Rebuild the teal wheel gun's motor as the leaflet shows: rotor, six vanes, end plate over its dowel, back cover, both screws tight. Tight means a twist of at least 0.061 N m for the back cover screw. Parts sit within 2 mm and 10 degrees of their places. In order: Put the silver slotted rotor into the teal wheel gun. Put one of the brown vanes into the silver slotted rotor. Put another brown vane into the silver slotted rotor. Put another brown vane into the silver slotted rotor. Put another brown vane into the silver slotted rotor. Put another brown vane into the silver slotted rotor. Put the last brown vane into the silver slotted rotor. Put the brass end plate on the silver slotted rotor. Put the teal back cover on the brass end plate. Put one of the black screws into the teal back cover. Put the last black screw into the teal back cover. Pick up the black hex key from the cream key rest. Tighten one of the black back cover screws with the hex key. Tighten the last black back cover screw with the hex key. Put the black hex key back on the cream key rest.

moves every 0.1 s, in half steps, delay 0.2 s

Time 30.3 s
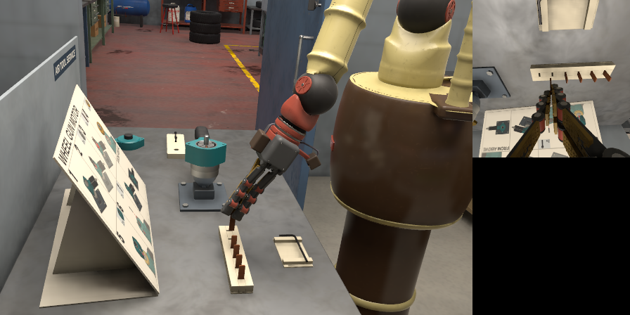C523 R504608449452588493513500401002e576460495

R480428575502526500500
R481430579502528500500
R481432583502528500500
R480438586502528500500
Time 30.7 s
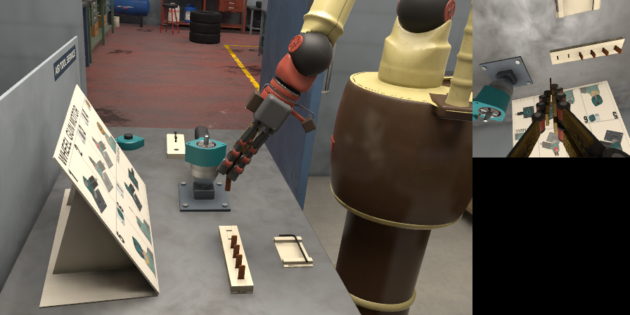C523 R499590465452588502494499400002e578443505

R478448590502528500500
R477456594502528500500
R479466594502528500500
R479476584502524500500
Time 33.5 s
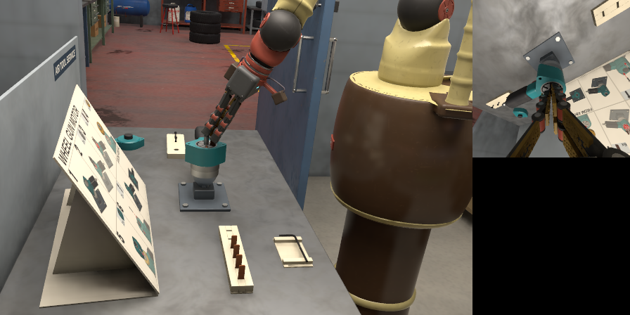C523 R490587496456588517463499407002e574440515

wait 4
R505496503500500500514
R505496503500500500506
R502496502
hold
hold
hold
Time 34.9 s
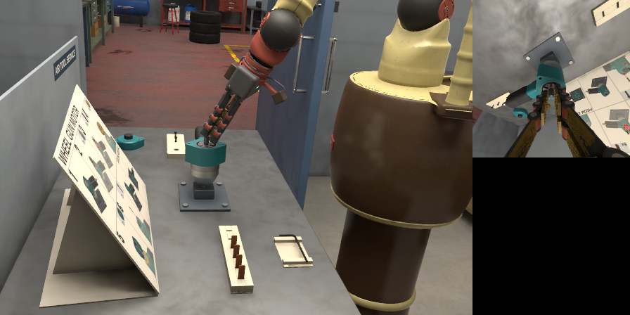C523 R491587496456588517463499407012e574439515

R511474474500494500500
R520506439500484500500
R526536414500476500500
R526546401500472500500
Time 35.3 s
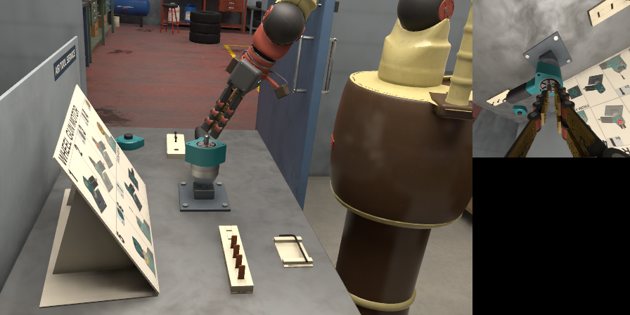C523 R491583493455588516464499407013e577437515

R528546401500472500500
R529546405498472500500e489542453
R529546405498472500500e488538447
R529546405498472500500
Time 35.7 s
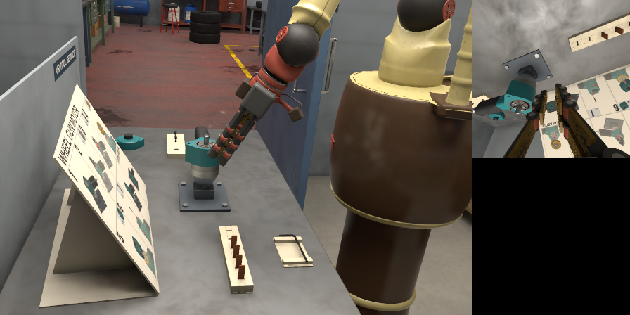C523 R497594470452588508485501401016e576447503

R529546405498472498500
R529546407498472498500
R524546424498476500500
R517544449498484500500
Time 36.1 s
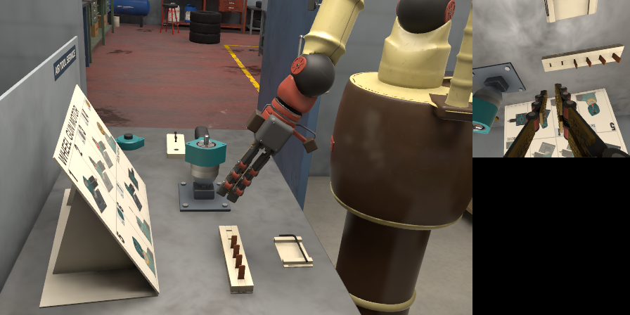C523 R503605450453588498505501400016e574456492

R511540474498492500500
R505536489
R504528499
hold
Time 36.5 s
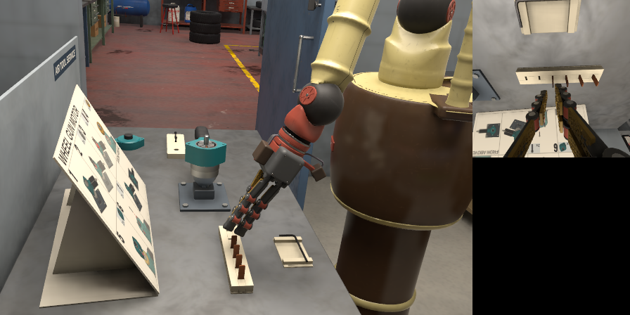C523 R506615439453588494515501401016e574465487

hold
R502496502
hold
R500496502
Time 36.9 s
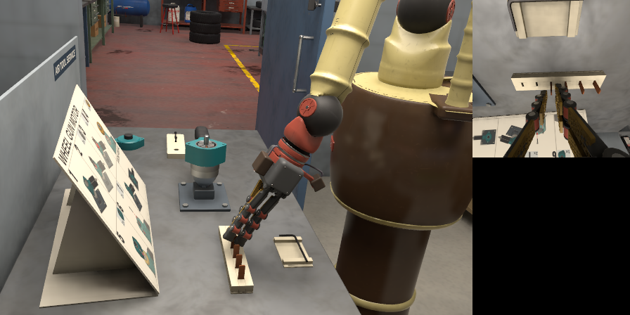C523 R506618439453588493515500401016e574467487

R500494502
R502494502498500500484
hold
R502496502
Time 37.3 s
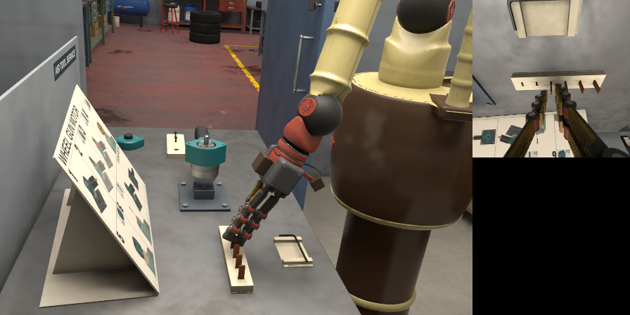C523 R506617439453588493515500401016e574466488

hold
hold
hold
hold
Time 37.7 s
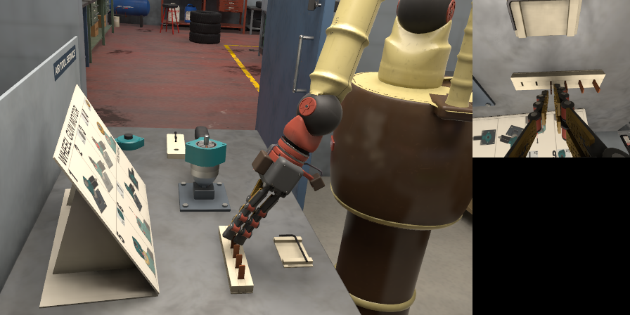C523 R506617439453588492515500401007e574467488

hold
hold
hold
R502486502
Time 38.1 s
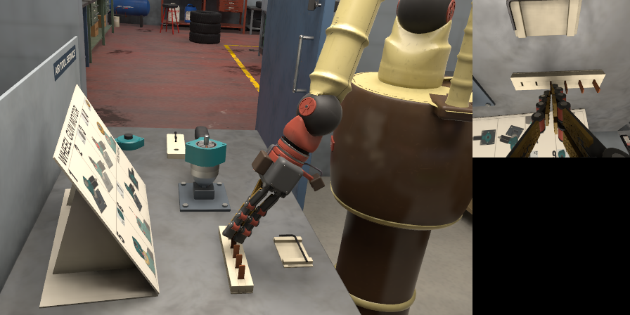C523 R506617439453588492515500401002e574467488

R502468502
R501448510502498498500
R498432527503496495500
R491428548505492489500
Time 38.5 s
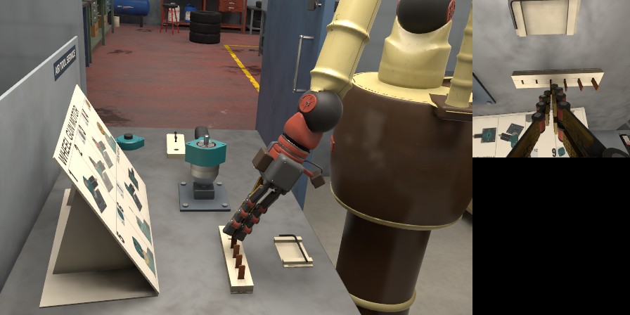C523 R505615439453588492515499401002e575464489

R486434571505486481500
R485448579505482479500
R485460569506484483500
R488466558508488485500
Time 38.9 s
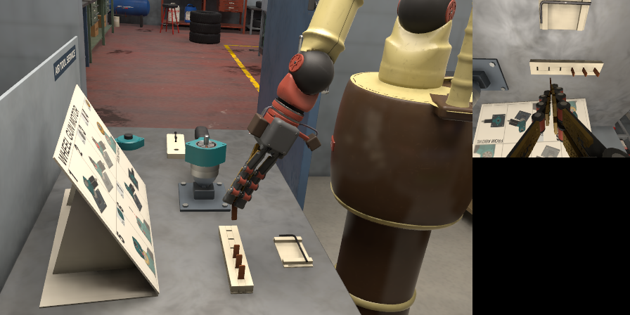C523 R503599450462592491524500403002e568443495

R491468554508490487500
R493472553506488487500e453460513
R491472554505488489500
R492470556503488490500
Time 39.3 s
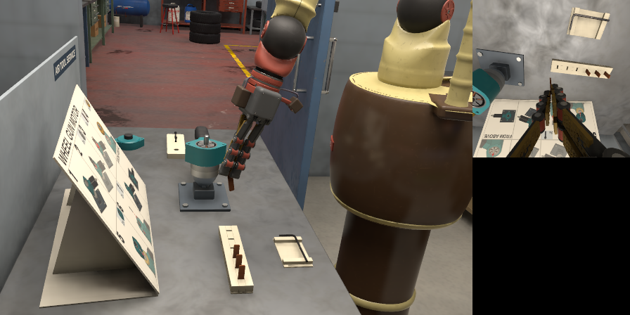C523 R500593461472596491532500405002e559432496

R495478551501490494500
R491480540498490500500
R493480535497490506500
R495480535495490509500e506494529
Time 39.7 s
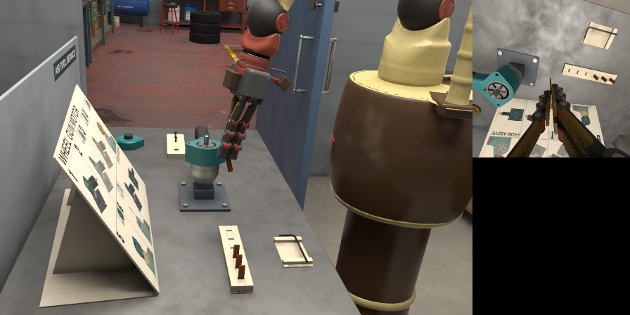C523 R498587471479597490540499408002e554425502

R495480535495492509500
R493482537495492509500
R491480540495490509500
R494484543495490509500
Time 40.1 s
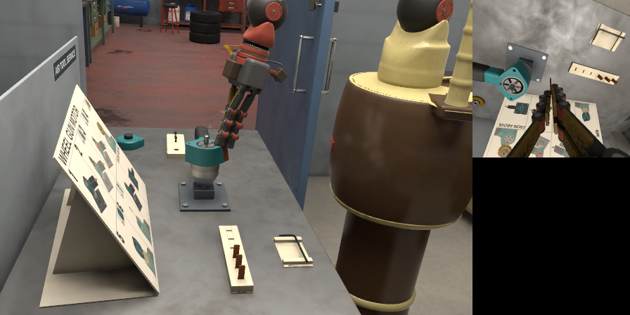C523 R496584478475596486546499411002e556422509

R496484543495490509500
R495486539495492509500
R495486539495492509500
R493484548493488511500
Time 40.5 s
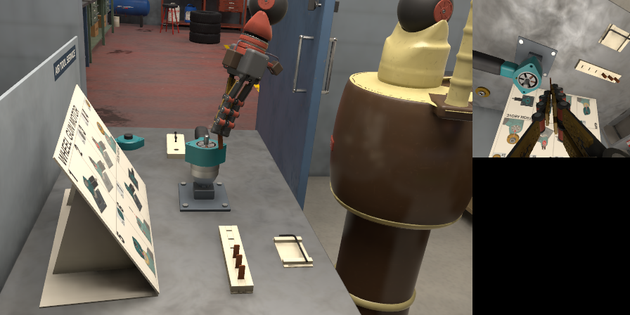C523 R494579487469593479553499415002e572428523

R488482558494486513500e536522541
R490488556494488513500
R493510535e500522514
R498522516500498502500e484518502
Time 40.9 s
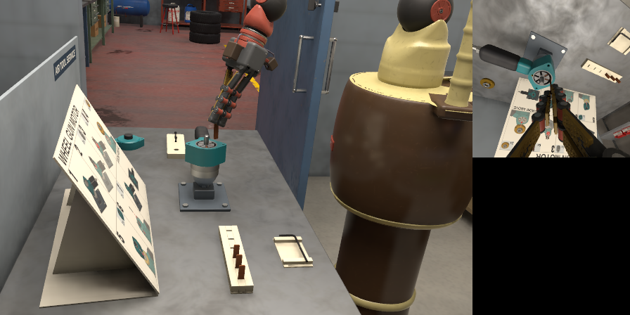C523 R491576498464589472560499420002e582433532

R501514504e484508498
R502502502e494504499
Re496498501
hold
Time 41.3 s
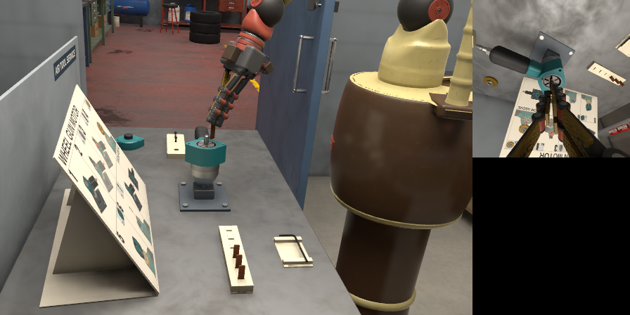C523 R490580501463588470562499421002e580436532

hold
R500498500498498500500
R498502498
R498506498498498498500
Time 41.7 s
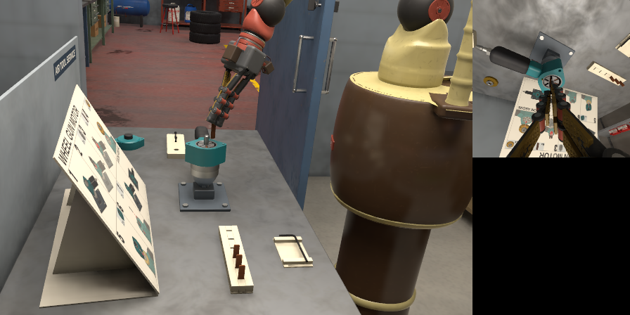C523 R490580501463588471561500421002e581435532

R500506498498498498500
R502506500498498500500
R504508501
R504508501
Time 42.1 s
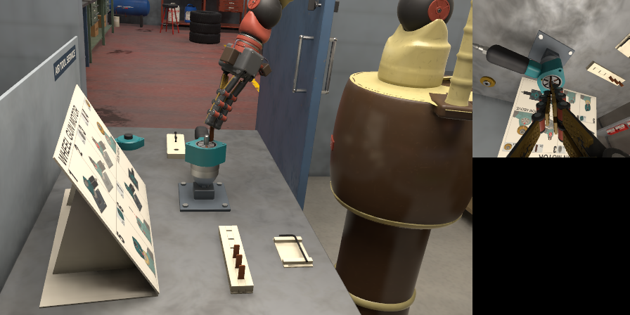C523 R489582500464588469563498422002e579438532

R500506502
R502508502
R502510502
R502508502
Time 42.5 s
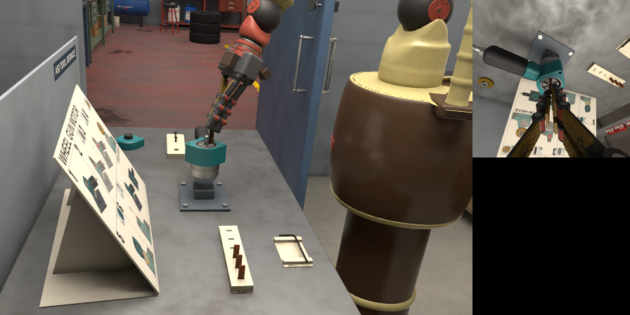C523 R489584500464588468563498422002e579439532

R502506502
R502504502
hold
hold
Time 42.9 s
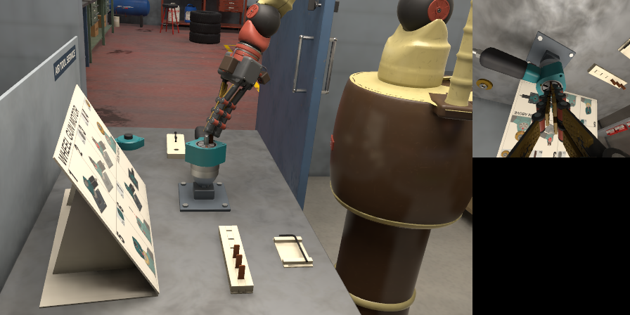C523 R489586500464588468563498422002e578442532

hold
R502498502500500500514
R502498502500500500506
hold
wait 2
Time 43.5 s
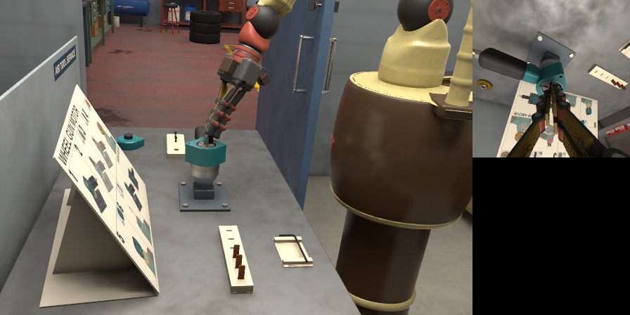C523 R489587500464588468563498422002e578442532

hold
R504490501
R504472499
R508468485500494500504
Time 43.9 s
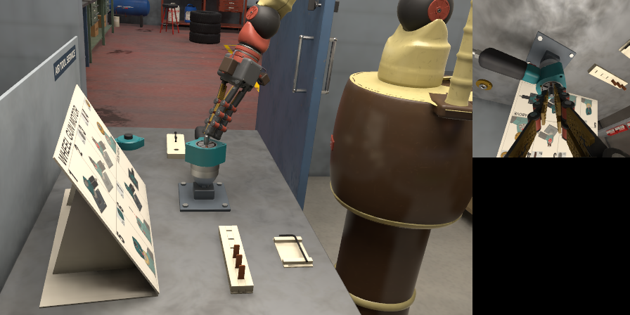C523 R489587500464588468563498422012e578442532

R513492450504478497500
R519520421508462497500
R519532406510456497500
R523534404507456495500
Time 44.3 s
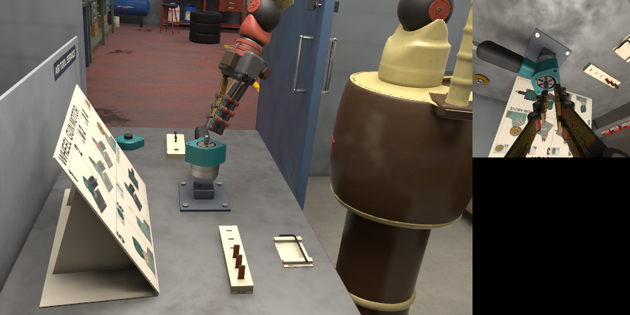C523 R491584493468589466571499430012e575439528

R525534406507454495500
R524532412507464495500
R523528418507490493500
R520526428509518489500
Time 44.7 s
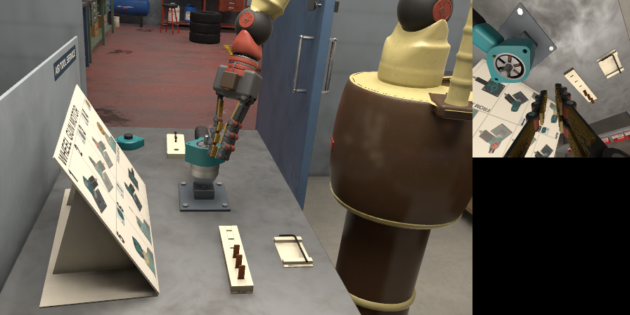C523 R495593471483592465590500457016e565444517

R518522441510536486500
R513518450510544486500
R512516454509544489500
R512514456509544489500
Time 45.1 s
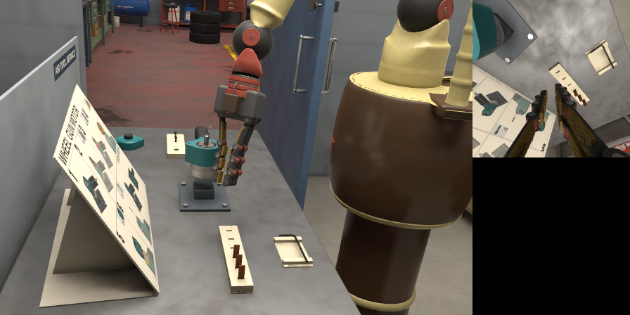C523 R499598458487595473585497447016e558443505

R512514458509544489500
R514516456508546487500
R515518451510548486500
R513518448512552486500
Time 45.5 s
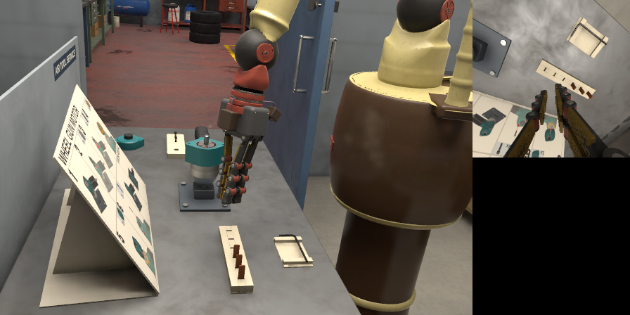C523 R501603446489598486559495420016e551444488

R513524446512554484500
R512528454508546487500
R510532468505530493500
R508532483502516498500
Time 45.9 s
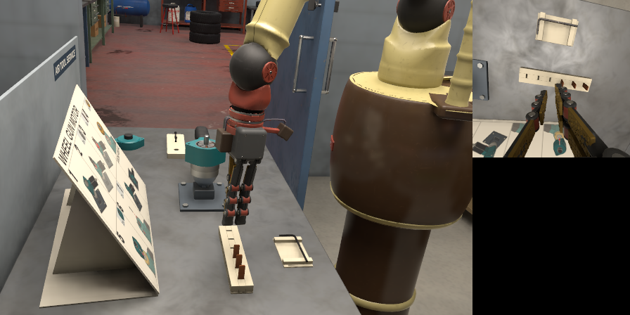C523 R503608436496600497529498404016e550450479

R507532493500506498500
R504524499
R502510502
hold
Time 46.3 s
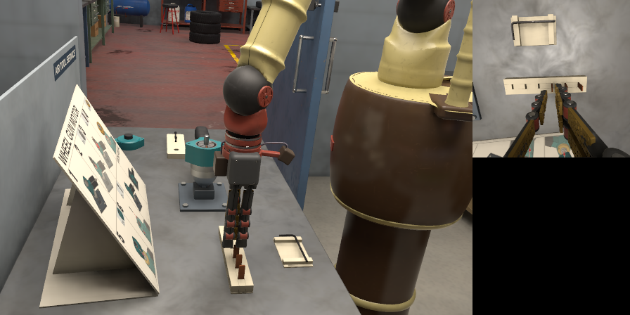C523 R504617431500600501515500401016e547459473

hold
hold
R502494500
R502494500500500500484
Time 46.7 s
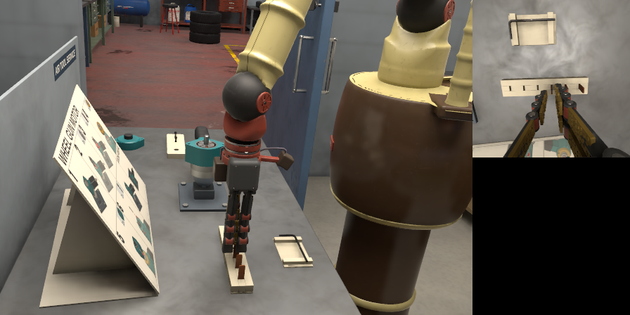C523 R504617431500600500515500401016e547460473

hold
R504496501
hold
hold
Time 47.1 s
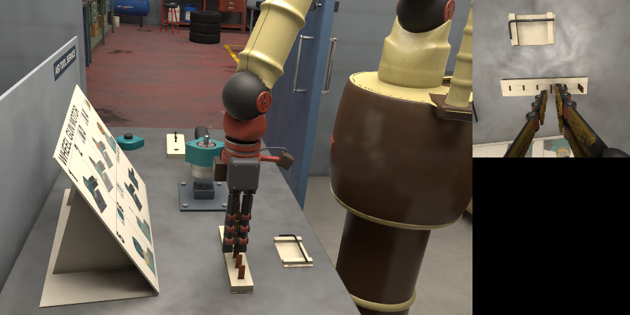C523 R504617431500600500515500401016e547459473

Re490500489
R502492502
R502478502
R501458504
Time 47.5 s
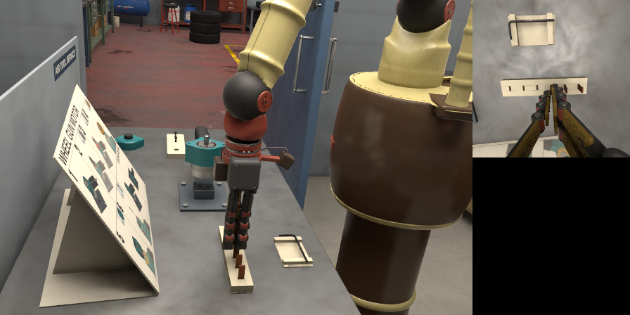C523 R505617431500600500515500401002e547459472

R497438519500496502500
R491426540500492500500
R481430563500486500500
R473438579500480500500
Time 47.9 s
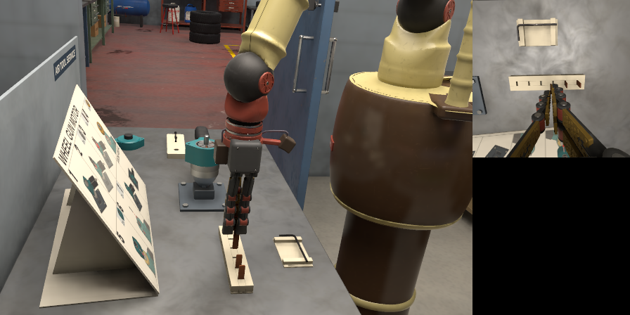C523 R503605434499600500518500402002e550449478

R470446585502478500500
R470446587502478500500
R470448589502478500500
R470448589502478500500
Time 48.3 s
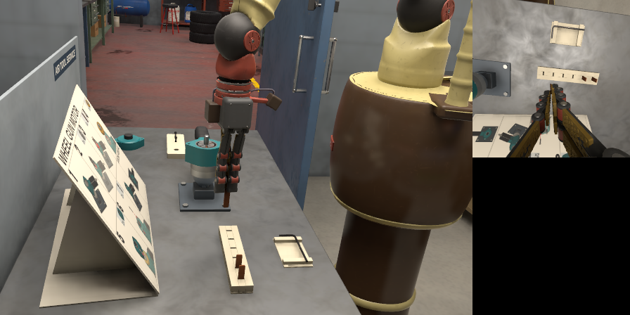C523 R497593452500600499533499405002e550439491

R470452591502478500500
R469454593502478502500
R469458593502478502500
R469460593502480500500
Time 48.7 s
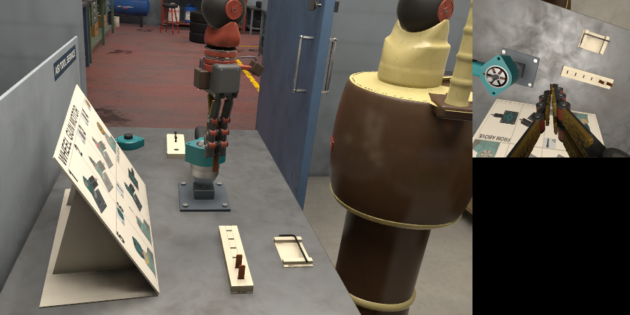C523 R491585469500600499546499411002e550433501

R468466591502480500500
R471476583502482500500
R481500553502488502500
R493520525
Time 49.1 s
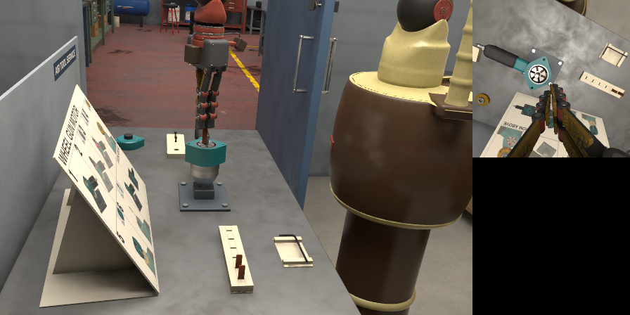C523 R484577488500600498559499419002e550428513

R501518508
R502504502502500500500
hold
hold
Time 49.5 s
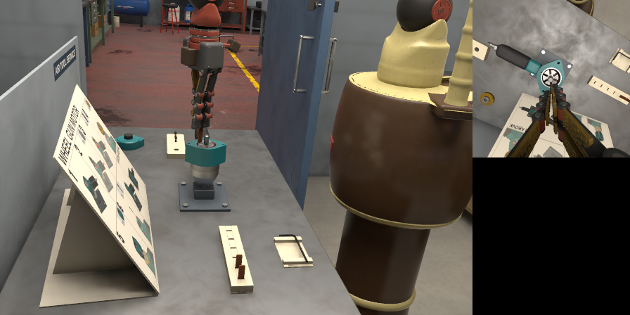C523 R482580493500600500562500421002e548429516

hold
hold
R502500502
R503504504498500498500
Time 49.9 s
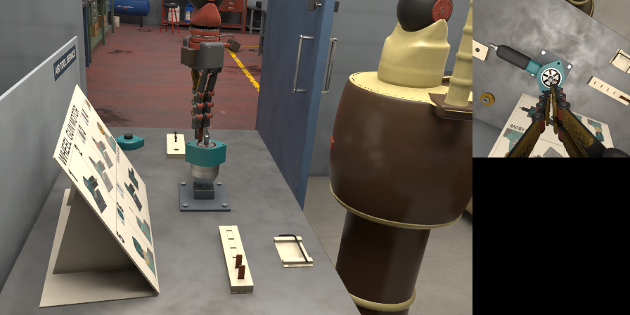C523 R482580494500600500562500421002e548429516

R505506505
R505506505498498500500
R505506503
R504506501
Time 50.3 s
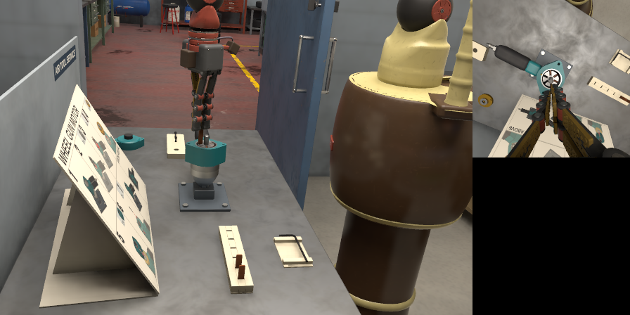C523 R482582494501600499562499421002e547430516

R502508502
R502508502
R502508502
R502508502
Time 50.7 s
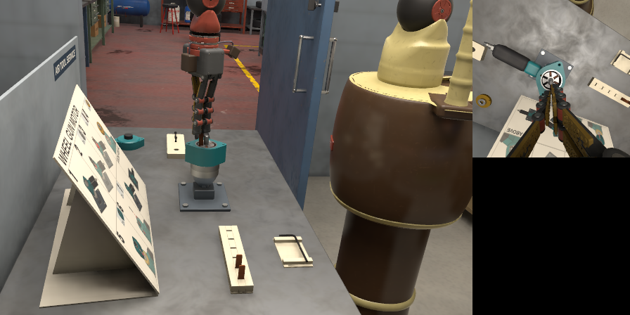C523 R482584494501600499562499422002e545432516

R502504502
R502500502
hold
hold
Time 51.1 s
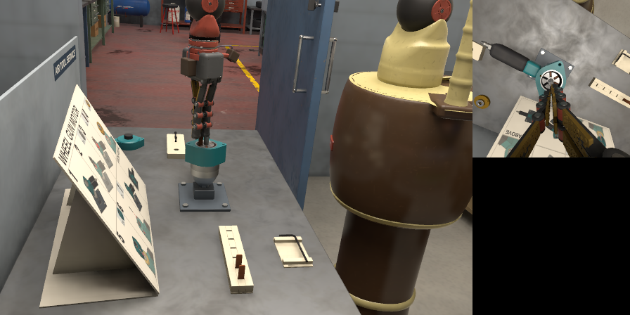C523 R482586494501600499562499422002e545433515

hold
R505496503
Re483502494
hold
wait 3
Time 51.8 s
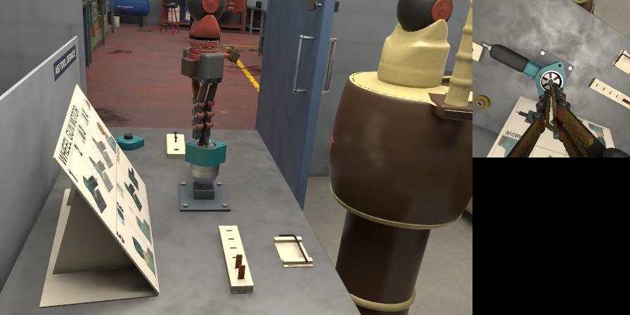C523 R482586494501600499562499422002e544432515

R502496502500500500514
R502496502500500500506
hold
hold
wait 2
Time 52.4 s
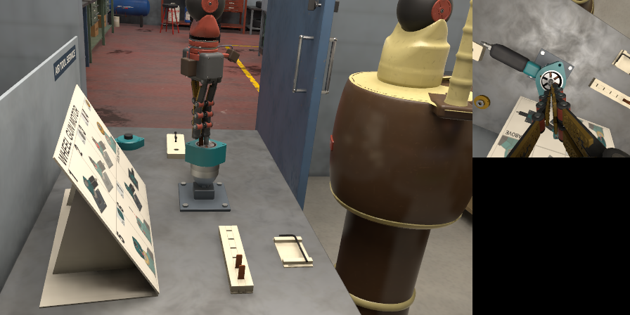C523 R482586494501600499562499422004e544432515

R504488501
R506470499
R511472480500504500504
R521494447500512500500
